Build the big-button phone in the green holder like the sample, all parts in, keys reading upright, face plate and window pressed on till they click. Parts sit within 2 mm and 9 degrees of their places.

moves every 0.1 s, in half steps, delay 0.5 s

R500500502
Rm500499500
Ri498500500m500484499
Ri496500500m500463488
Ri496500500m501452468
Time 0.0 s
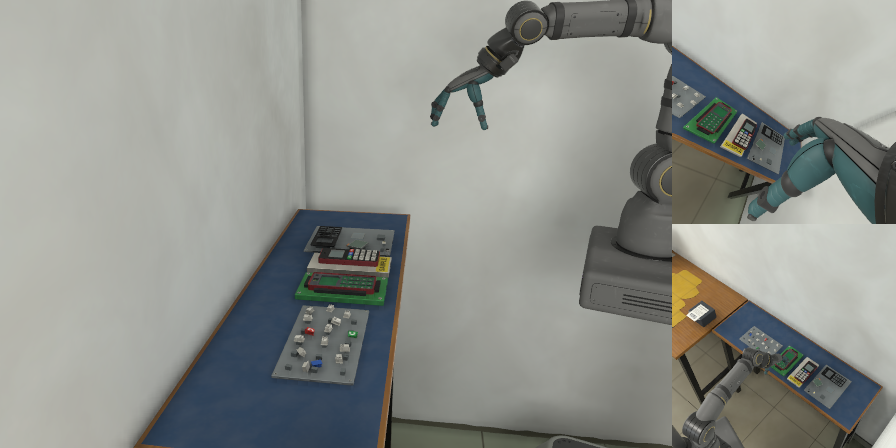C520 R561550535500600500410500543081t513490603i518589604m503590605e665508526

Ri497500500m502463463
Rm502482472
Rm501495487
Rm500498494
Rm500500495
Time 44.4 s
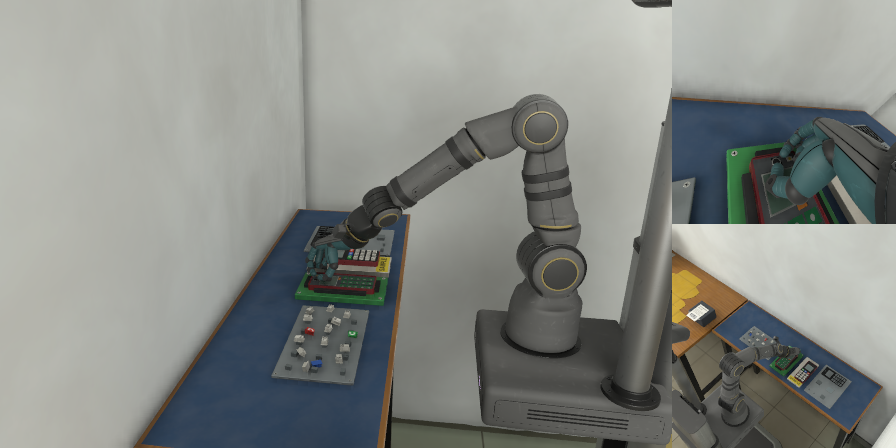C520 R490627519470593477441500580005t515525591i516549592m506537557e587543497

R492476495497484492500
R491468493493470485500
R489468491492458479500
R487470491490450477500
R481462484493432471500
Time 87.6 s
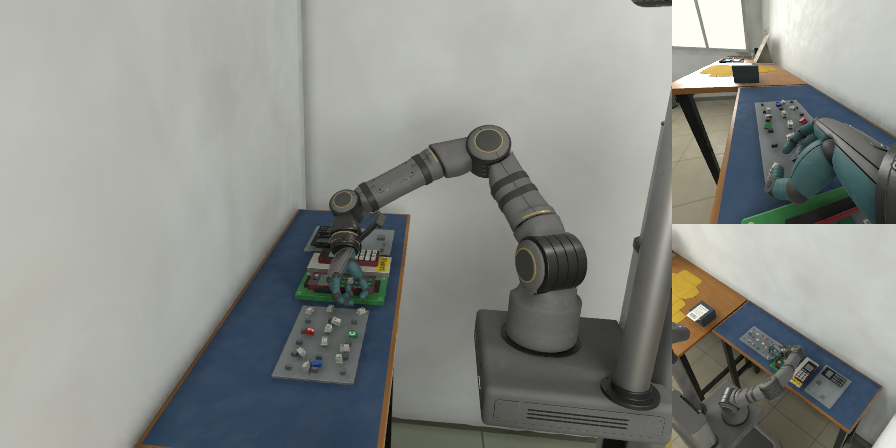C520 R511627491544578455429500430010t515523590i514556591m505537562e578566541

hold
hold
hold
hold
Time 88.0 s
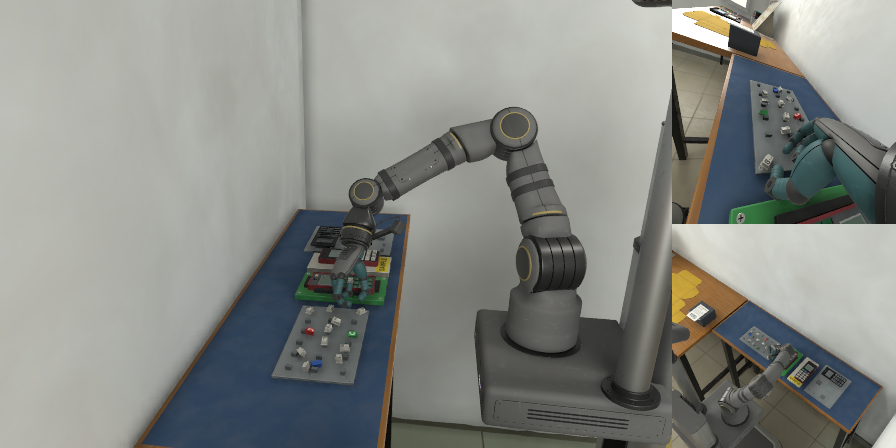C520 R509629493521595478428500431010t515523591i514556591m505536563e587555533

hold
R507504495
R511508489500502500500
R516508485
R513508487
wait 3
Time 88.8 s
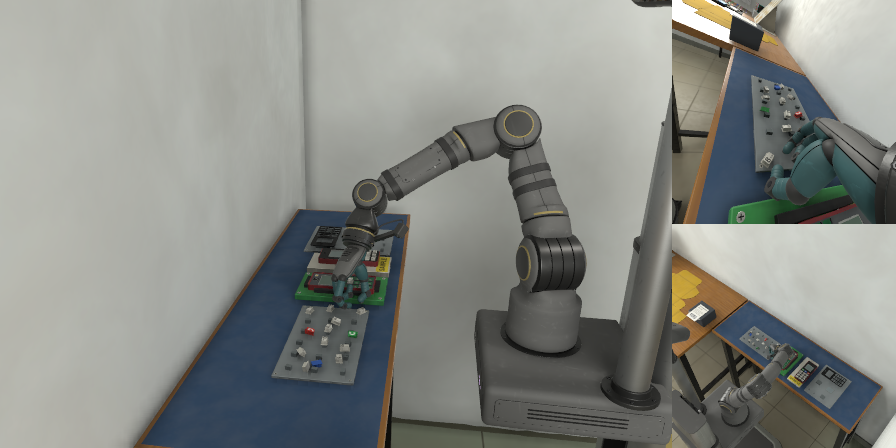C520 R509629493519596480428500431010t515523591i514556591m505536563e588554532

hold
Rt500505500i500495500
hold
Ri501495500
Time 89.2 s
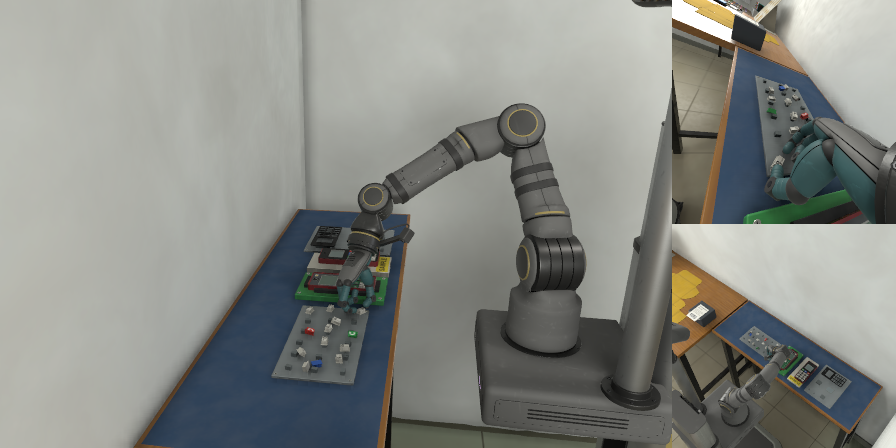C520 R512631490519596480427500431010t515523591i514556591m505536563e590553531

Ri501495500
Ri501495500
Rt500497499i500499499
R500500500t500500499i500499499m500500498
Rm500500497
Rt500502499i500498499
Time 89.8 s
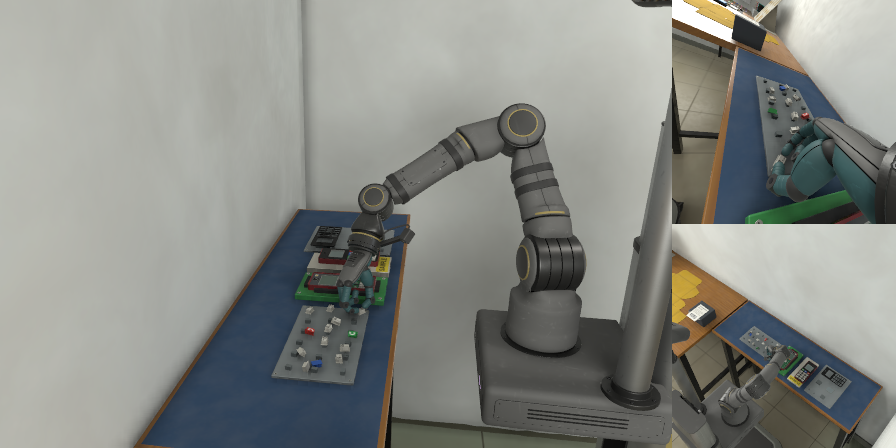C520 R512631490519596480427500431005t515527591i515552592m505536563e590553531

Rm500500497
Ri500497499
hold
Rm500500499
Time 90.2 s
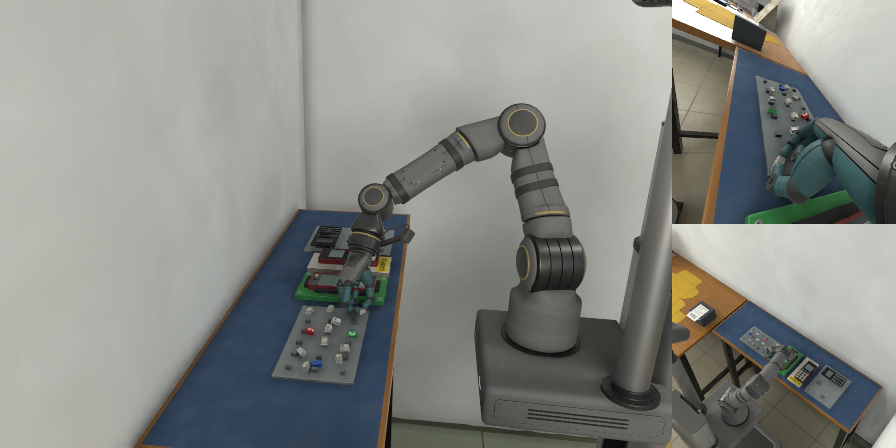C520 R512631490519596480427500431004t514526590i515549591m505536562e590553531

hold
R498494504500504498500
R497484508502512496500
R495474514507530489500
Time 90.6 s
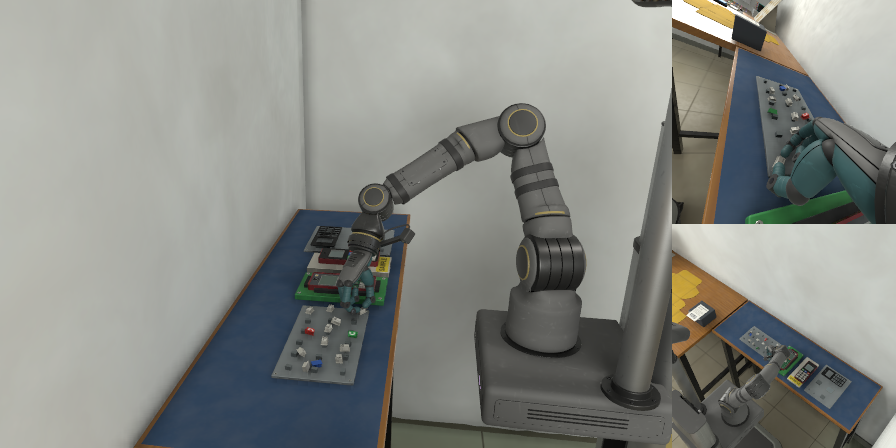C520 R512631490519596480427500431004t514526590i515549591m505536558e590553531

R490472517514550479500
R482474522517572470500
R473476527516590461500
R470478535512604461500
R472480541506612462500
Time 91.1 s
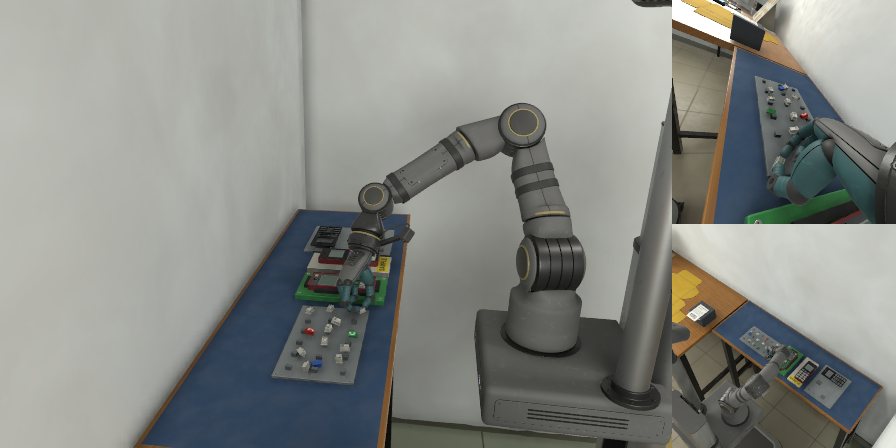C520 R512630491519596480426501433004t514526590i515549591m505536558e590552530

R477484548501616470500
R487488553496620480500
R498494556499622490500
R511496555504624500500
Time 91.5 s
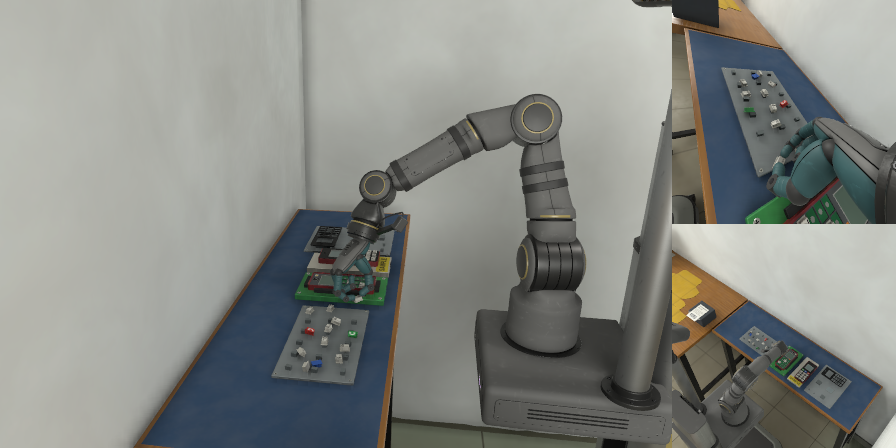C520 R510626494527594480409518464004t514526590i515549591m505536558e591545514

R523498551511624507500e526506360
R532498543519624512500
R539500534527622511500
R540502526533616507500
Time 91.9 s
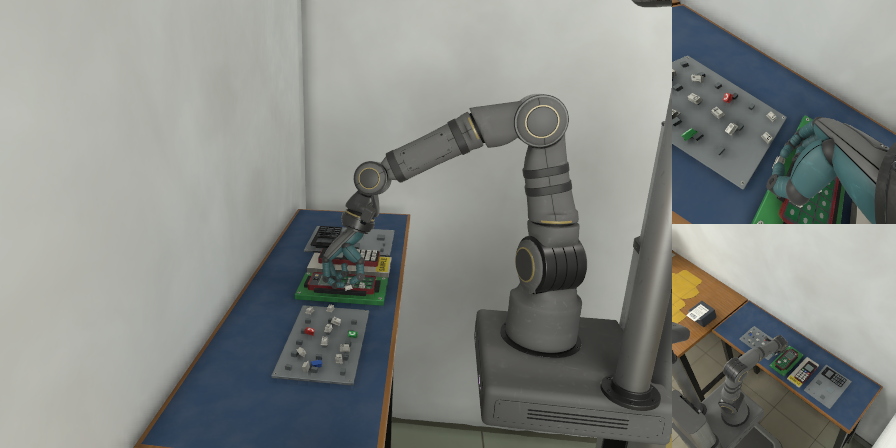C520 R506622501526589463411537526004t514526590i515549591m505536558e590543503

R534508519534602503500
R527516515530580499500
R515518510520554498500
R507512507510528497500
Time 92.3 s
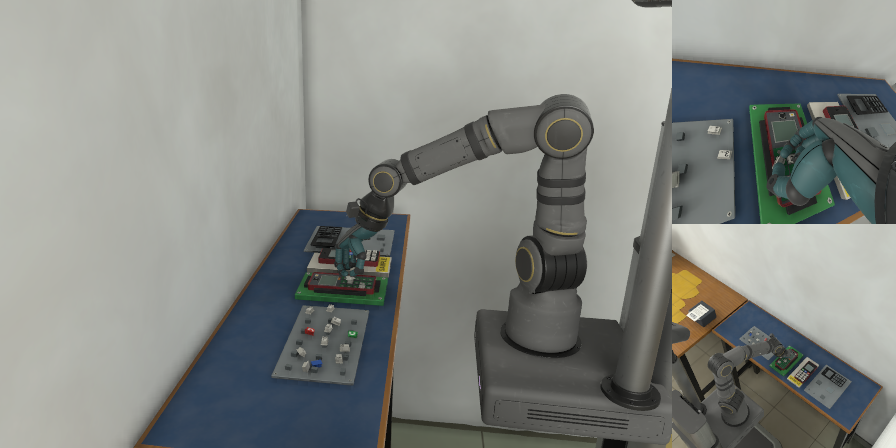C520 R507622509494591458450533580004t514526590i515548591m505536558e594543483

hold
hold
hold
R500500500
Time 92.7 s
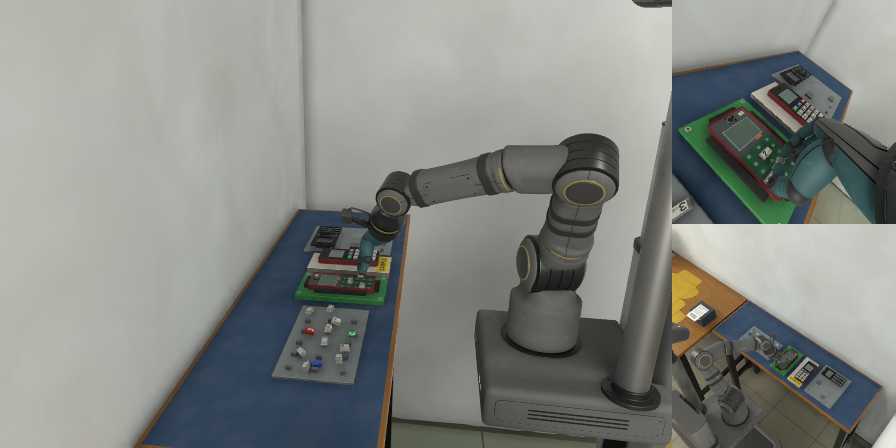C520 R513623514473595487505515599004t514526590i515548591m505536558e592555456

hold
hold
hold
hold
hold
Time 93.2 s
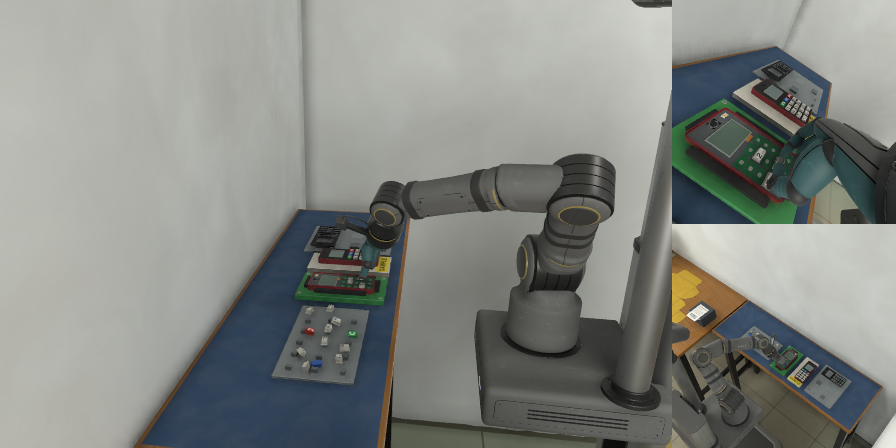C520 R514624515473596494518511598004t514526590i515548591m505536558e590559451

hold
R500498504
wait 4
R500506502501500492500
R500512502499500486500
R500514502499500486500
R498512504
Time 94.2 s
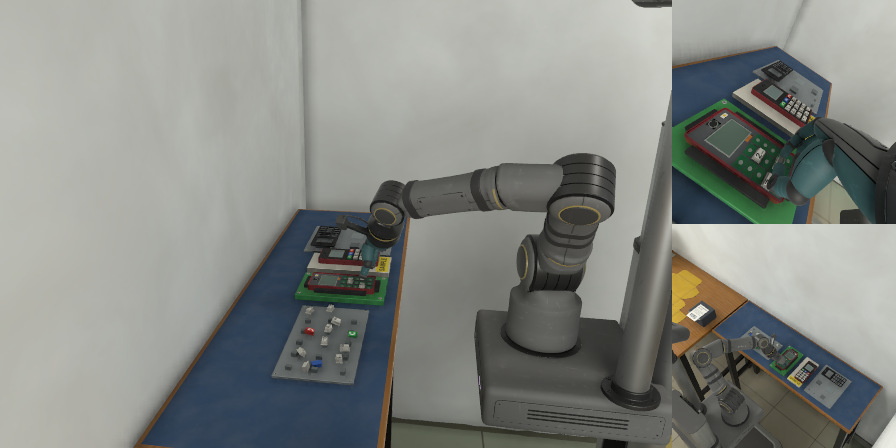C520 R514624515473596494517511598004t514526590i515548591m505536558e590559451

R497506506
R495504508
hold
hold
hold
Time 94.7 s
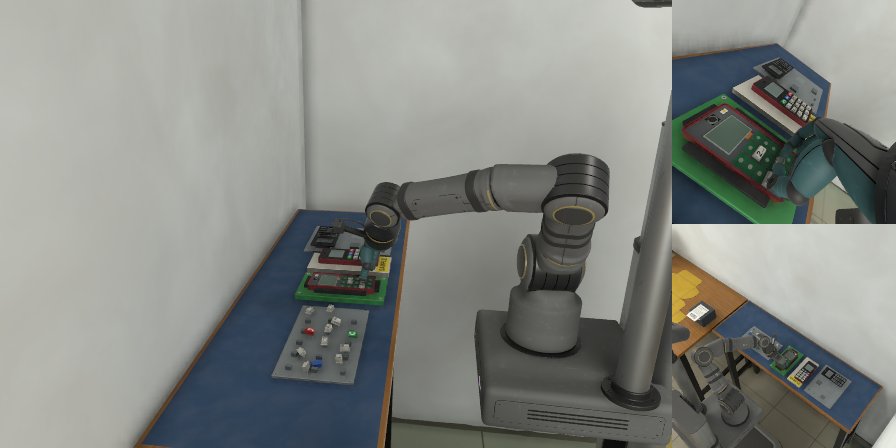C520 R514626515478597494518510598004t514526590i515548591m505536558e587559452

hold
Rt500501500i500499500
Rt500499500i500499500
Ri500501500
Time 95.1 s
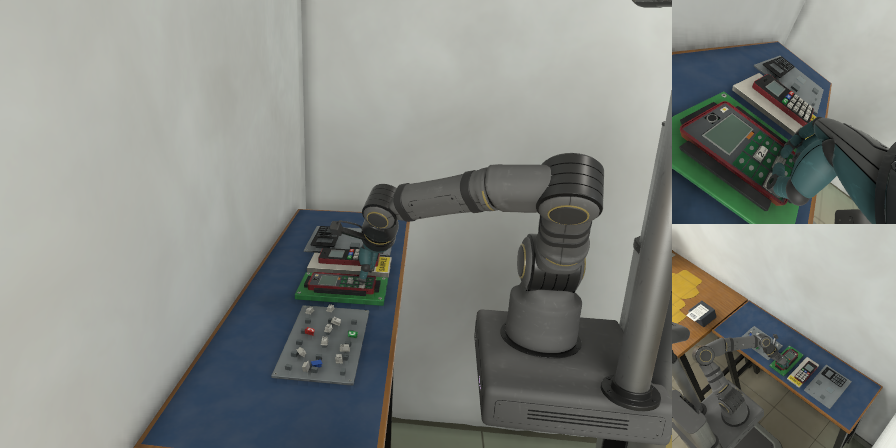C520 R514627515479598494518510598004t514526590i515548591m505536558e586559452

Rt500498500i500502500
Rt500497500i500504500
Rt500498500i499505500m500500502
Rt500501500m500500503
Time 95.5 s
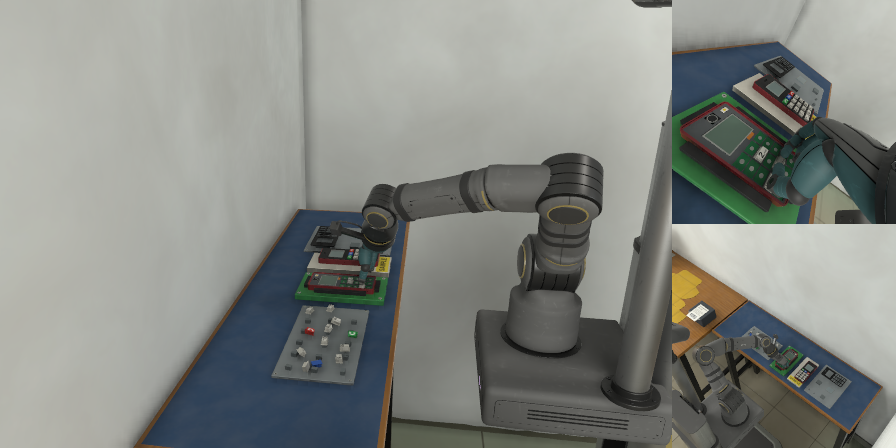C520 R513627516479598494518510598004t514526590i515548591m505536558e586559452

Rt500501500i499503500m500500504
hold
hold
R493484491502502500500t500499500i500502500
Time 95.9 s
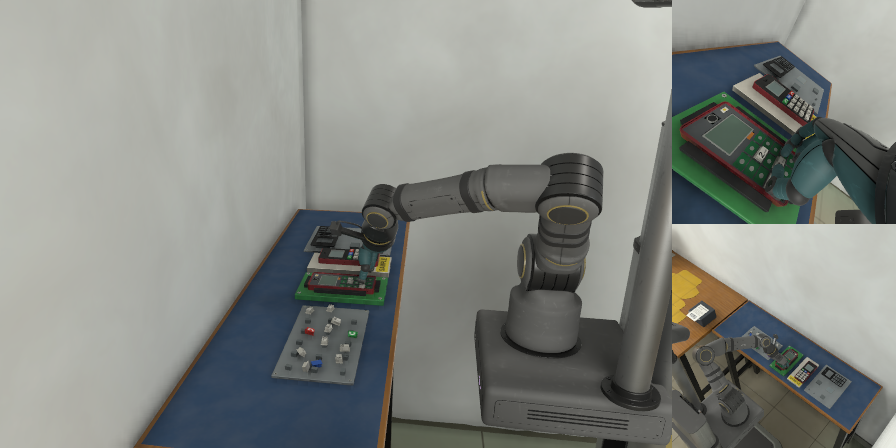C520 R513627516479598494518510598007t514524590i515550591m505536558e586559452

R484472476504506502500
R467470444508512505500i500501500
R454484417510520505500
R444504400514524505500
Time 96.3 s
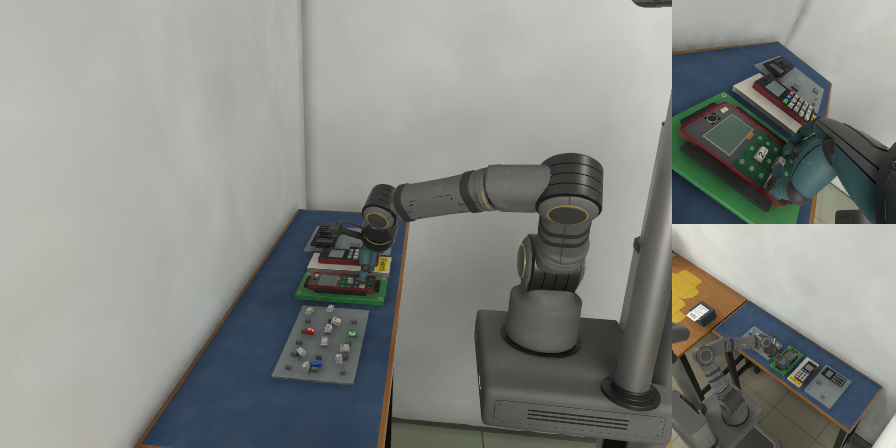C520 R513627516479598494518510598009t514524590i515555592m505536562e586559452

R443522402514524505500
R455536423512520505500
R471542449508516505500
R484530474
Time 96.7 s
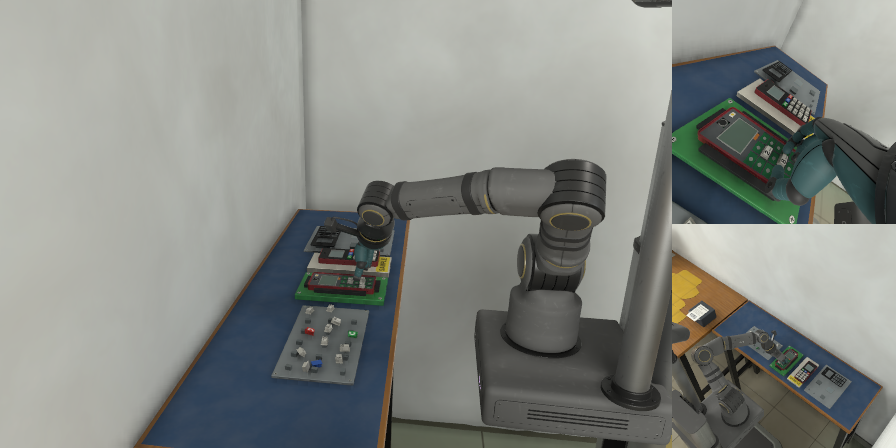C520 R510623510477597498522507597011t514523590i515556592m505536562e586561450

R493516491
hold
hold
hold
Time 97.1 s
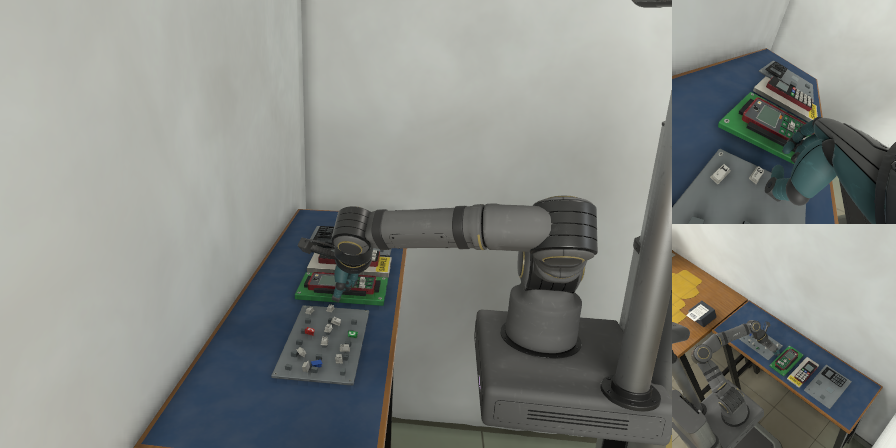C520 R502625496475597508534501594011t514523590i515556592m505536562e582571443

hold
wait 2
R494504503
R487506507
R483510508
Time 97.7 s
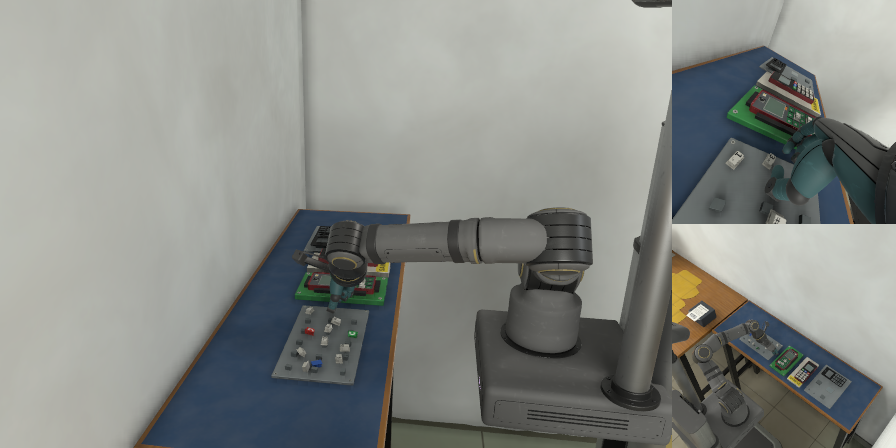C520 R500629493474596510538500593011t514523590i515556592m505536562e580575441

R485508509
hold
hold
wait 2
Rt500505500i500495500
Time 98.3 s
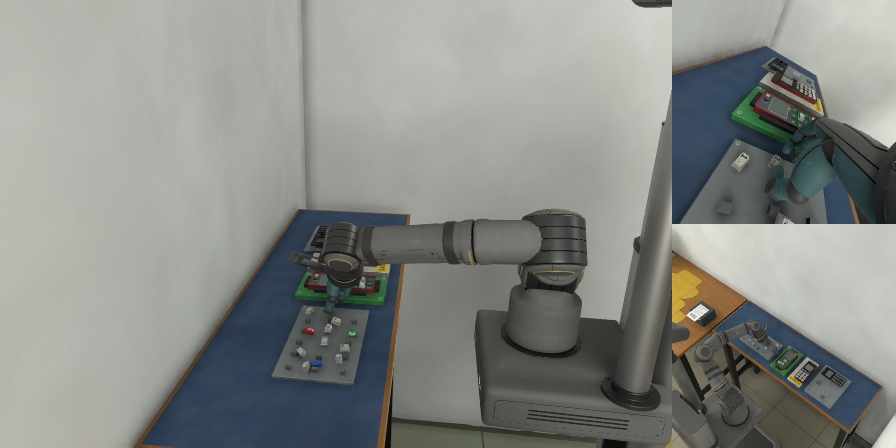C520 R498630494474596510538500593011t514523590i515556592m505536562e578575442

hold
Ri501495500
Ri501495500
Ri501495500
Rt500497500i500499500
Rt501499499i500499499m500500499
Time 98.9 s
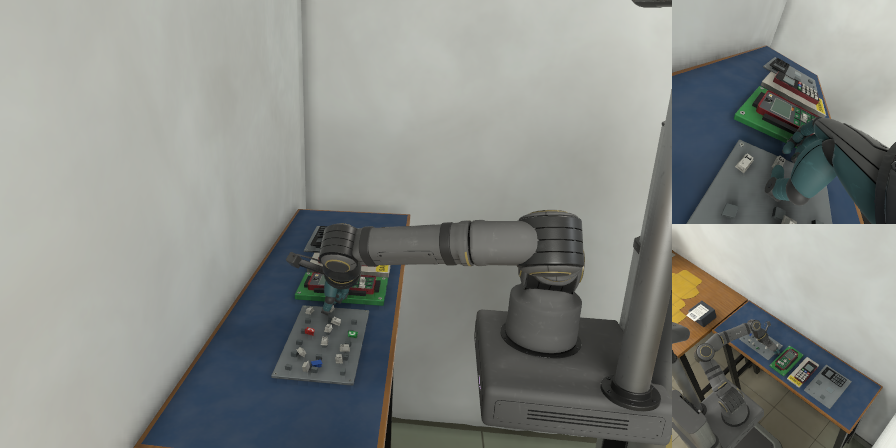C520 R498631494474596510537500593010t514524590i514555592m505536562e577576442

Rt501500499m500500498
Rt500502499i500497499m500500497
hold
Rm500500498
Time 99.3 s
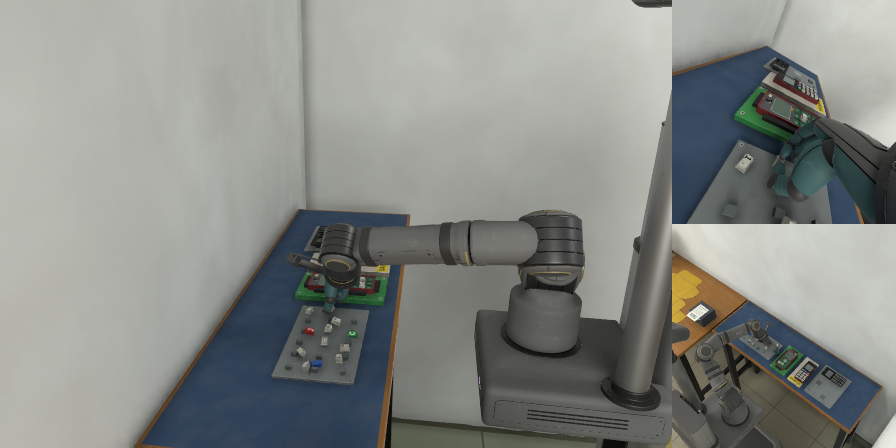C520 R498631494474596510537500593003t514527591i515550592m505536562e577576442

Rt500503499m500500498
hold
hold
R501490506498490500500
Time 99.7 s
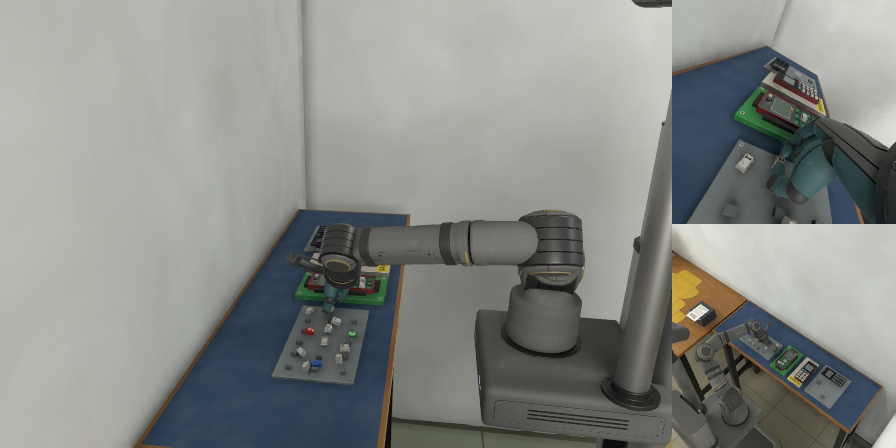C520 R498631494474596510537500593004t515526590i515549591m505536560e577576442

R503480512498476500500
R506472519494450501500
R508472523492424503500
R509472527488400501500
R509472529488384501500
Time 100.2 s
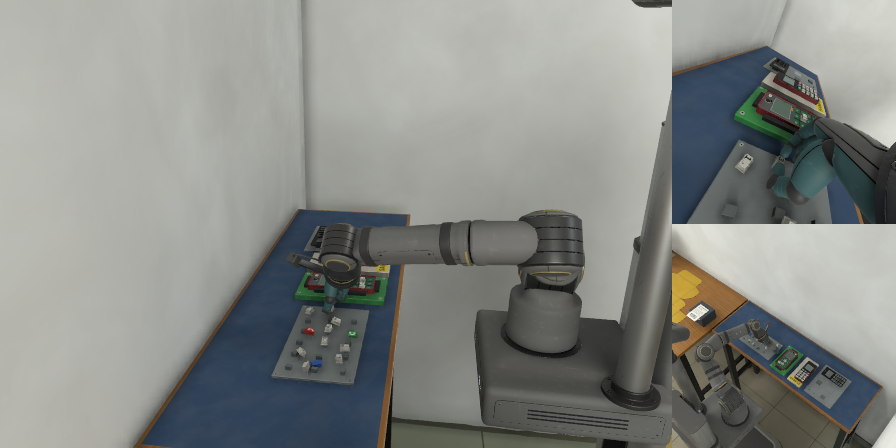C520 R498631494474596510537500593004t514526590i515548592m506536557e577576442

R509476533490376499500
R509480535492376499500
R509490535496382500500
R509498533498392498500
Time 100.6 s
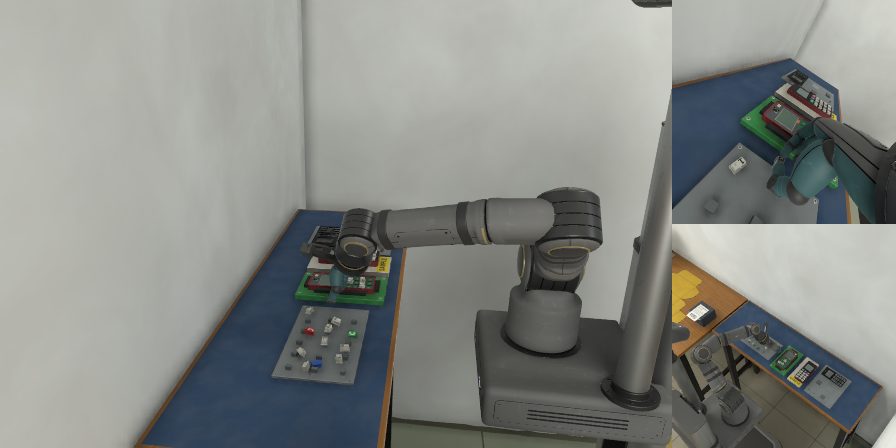C520 R498627496472596501515503599004t514526590i515549592m506536557e583569444

R509504533500398498500
R507502533500398500500
R507500533500396504500
R507498535499388508500
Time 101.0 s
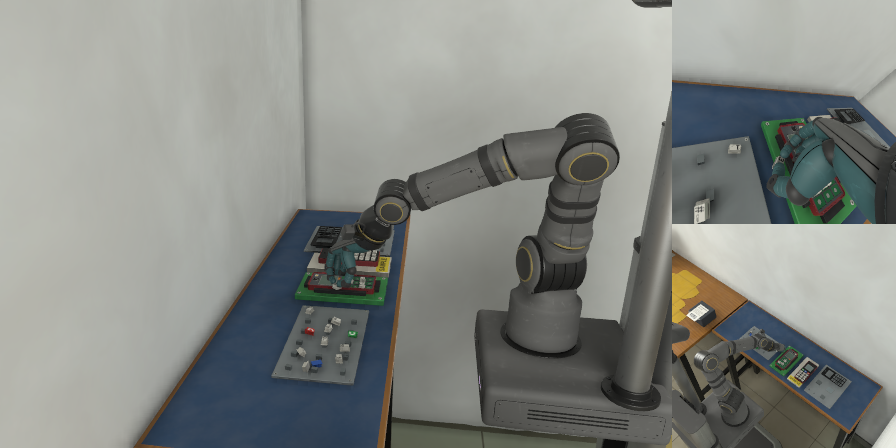C520 R500621500482595476441509580004t514526590i515549592m506536557e595548468

R509498535499382512500
R511498535497378514500
R513498535492378515500
R513500535490378517500e433542604
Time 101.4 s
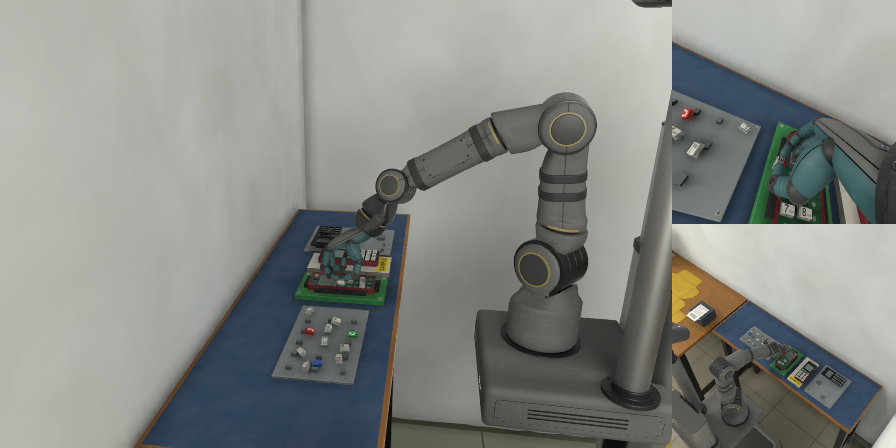C520 R502622505498595470409511540004t514526590i515549592m506536557e596542491

R513500535486380517500
R513502535482386514500
R511504531481396510500
R508512523483416504500
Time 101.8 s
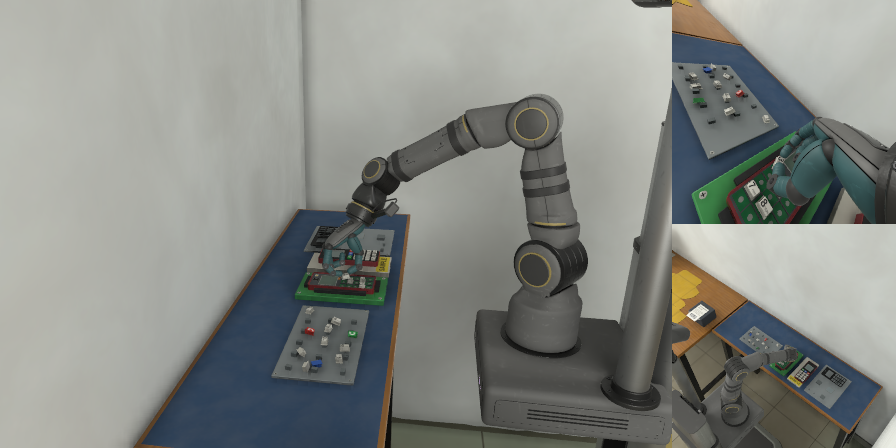C520 R505622511514595474406505467004t514526590i515549592m506536557e588543503

R505516515488438503500
R501512506494464501500
R502506502
hold
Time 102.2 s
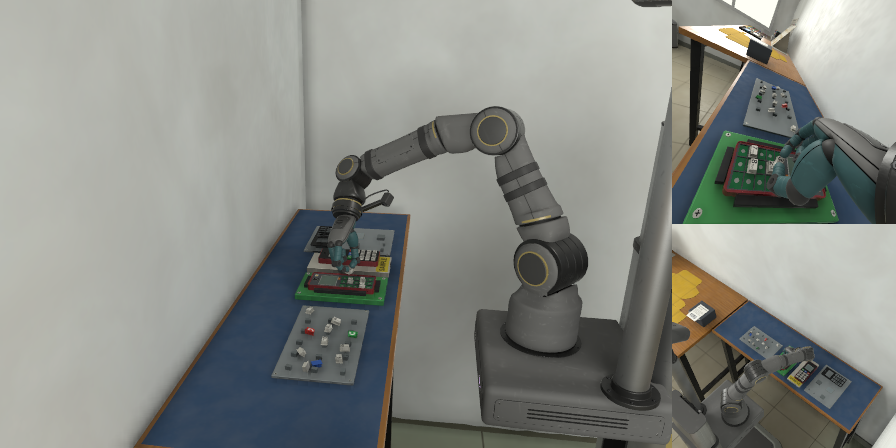C520 R507622516521595478442494419004t514526590i515549592m506536557e577551520

hold
hold
hold
hold
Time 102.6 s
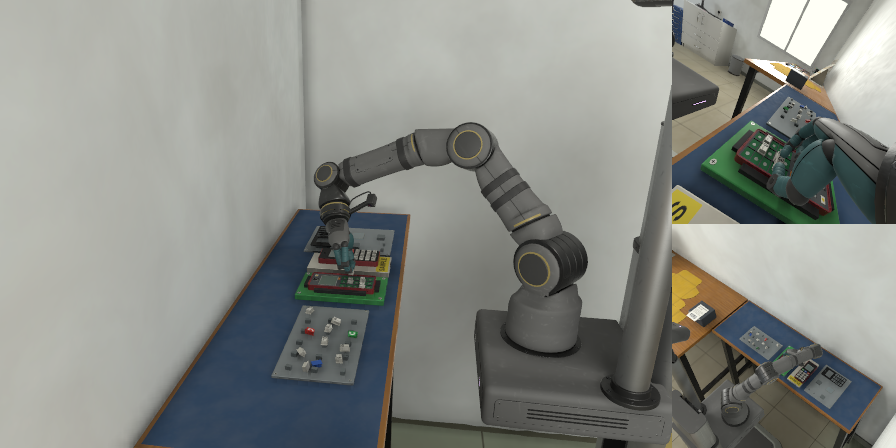C520 R508624519527594481481486403004t514526590i515549592m506536557e567560528

hold
R498506500504506502500
R498510500506512505500
R498512500506512505500
R500510500504508502500
R502508502
R506504505
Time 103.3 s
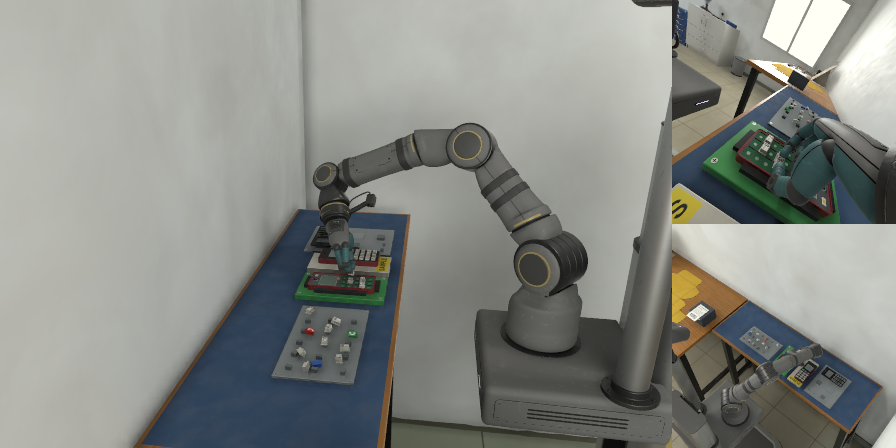C520 R508624519527594481481486403004t514526590i515549592m506536557e567561528

hold
Rt501502500i501497498
hold
hold
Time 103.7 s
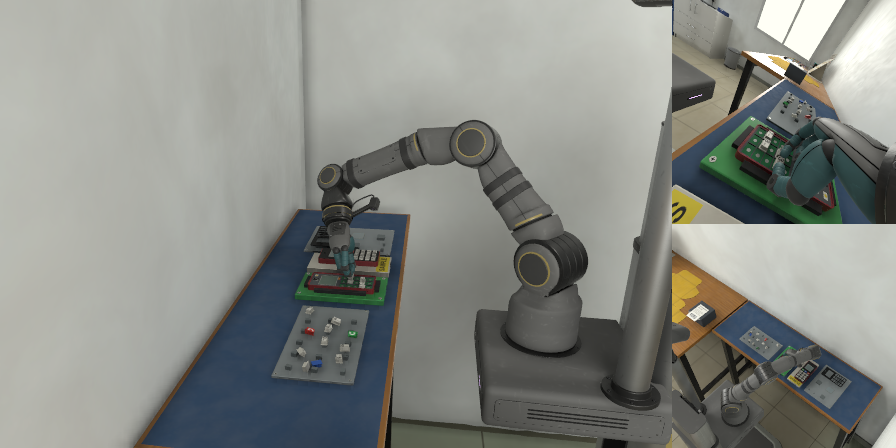C520 R508626519524595482476488404004t514526590i515549592m506536557e569559527

Rt500501500i500498499
Rt499500499i499500500
Rt499499499i499501500
Rt500498500i500502500
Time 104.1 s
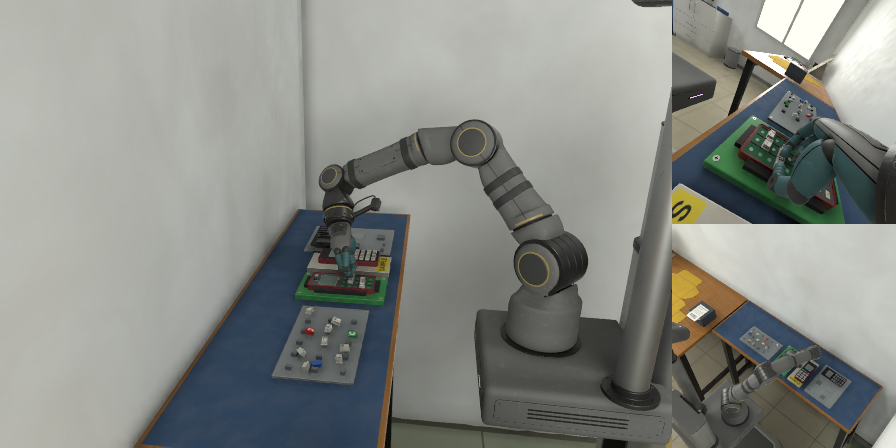C520 R508626519524595482476488404003t514527590i515549592m506536557e569559527

Rt500497500i500503500
Rt500496500i500503500
Rt500499500i499504500m500500502
Rm500500504
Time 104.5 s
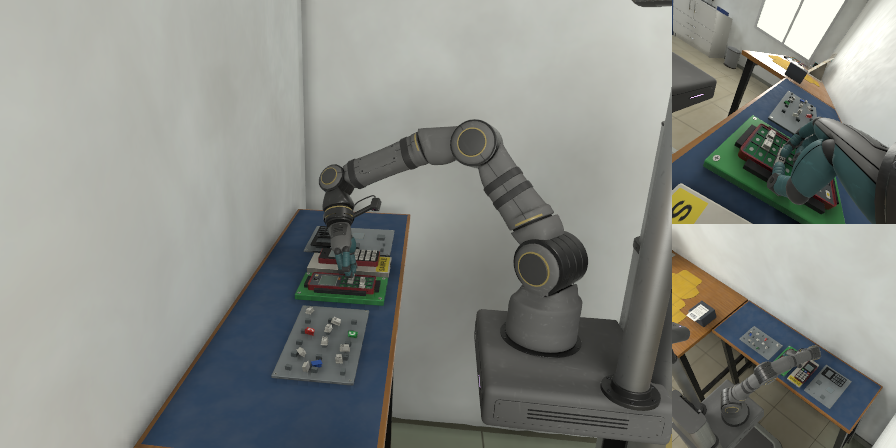C520 R508626520524595482476488404003t514527590i515550592m505536557e569559527

hold
Rm500500503
hold
hold
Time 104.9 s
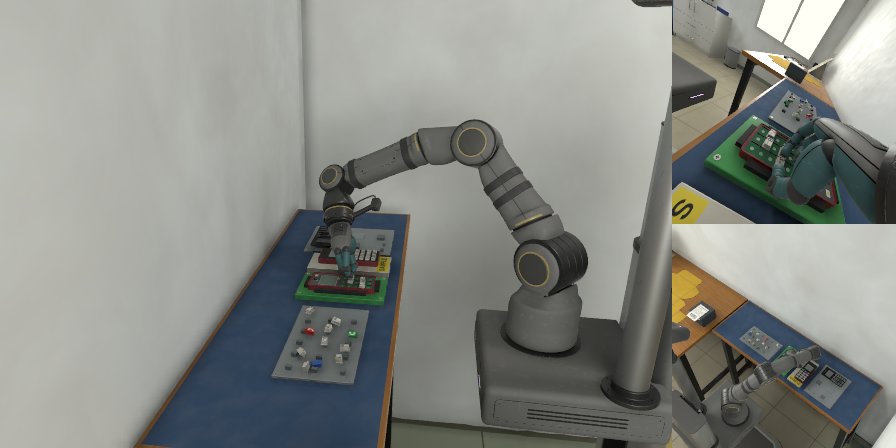C520 R508626520524595482476488404008t514524590i515553592m505536557e569559528

R500490500t500498500i500501499
R498480498
R487472487502502500500
R475474471504504498500
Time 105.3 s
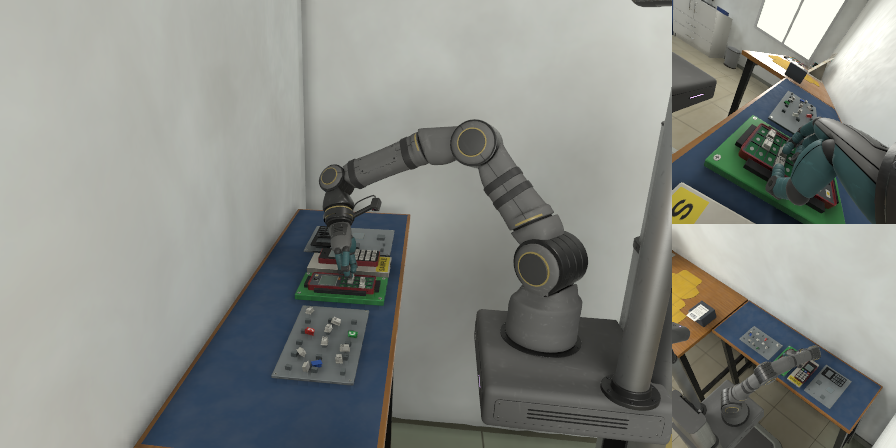C520 R508626520524595482476488404009t514524590i514555592m505536562e569559528

R455482447506508499500
R439492428508510497500
R423500410508514497500
R415506401510514497500
R421518406510514497500
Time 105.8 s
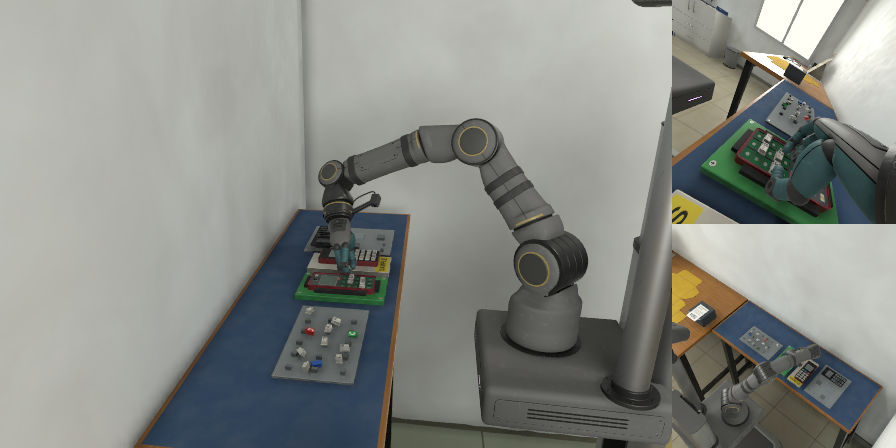C520 R508623519524596483475489404011t514523590i514556591m505536562e569558527

R432528419508514499500
R450536441506512499500
R468536463504508500500
R484526482
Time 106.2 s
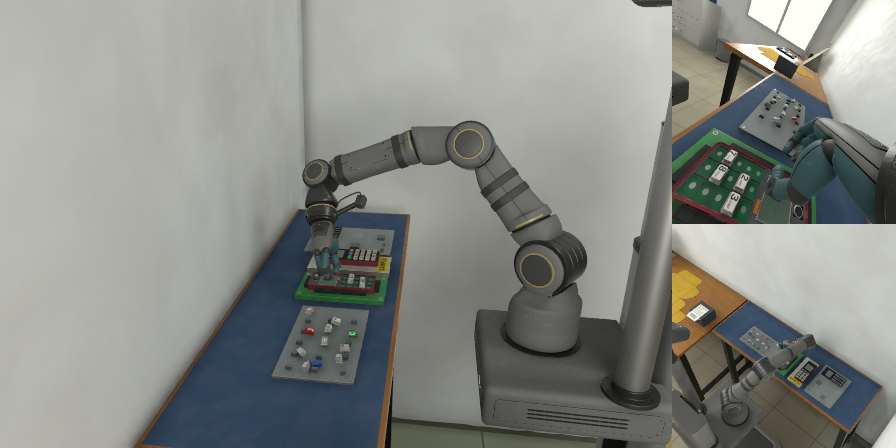C520 R497622507525596486469494405011t514523590i514556591m505536562e565559523

R493514493
hold
hold
hold
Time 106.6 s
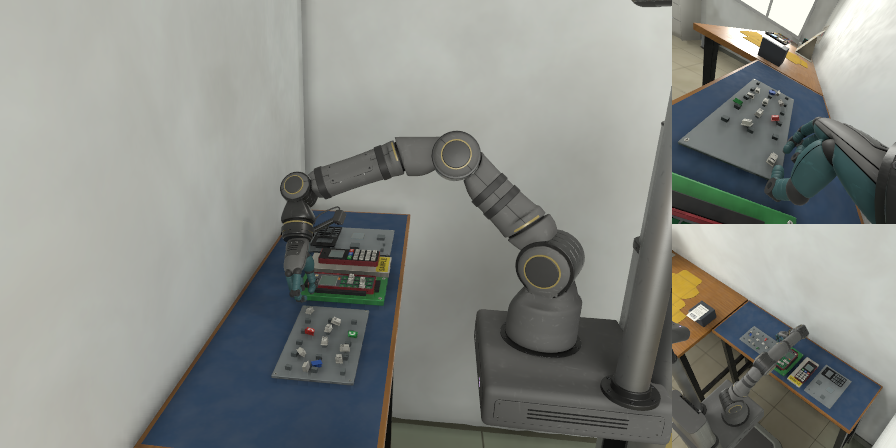C520 R487626494526596489463499407011t514523590i514556591m505536562e557563518

hold
hold
hold
R508502499
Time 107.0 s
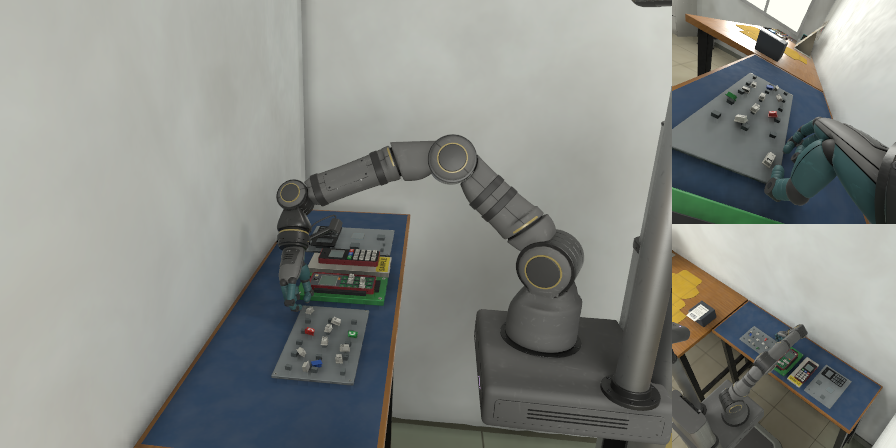C520 R485629492525596489462500408011t514523590i514556591m505536562e555564518

R515506495
R517508494
R515508493
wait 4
Rt501504500i501496500
